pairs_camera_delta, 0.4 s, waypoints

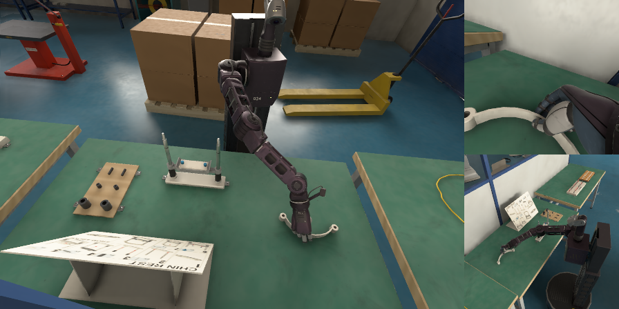R 273 287 743, 35 70 63, -21 71 -67, 7, tips 13 32 105, 19 53 106, 3 52 106, -8 34 55, -18 33 50. Base. Camera 741, 6 -68 -73

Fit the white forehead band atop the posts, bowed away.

position x=+0 y=+0 z=+0 grip=-7 thumb thumb_x=+0 thumb_y=+2 thumb_z=+0 index index_x=-1 index_y=-8 index_z=-2 middle middle_x=+0 middle_y=-9 middle_z=-3 ring ring_x=+0 ring_y=+0 ring_z=+0 little little_x=+0 little_y=+0 little_z=+0 | base forward=+0 left=+0 turn_left=+0.0
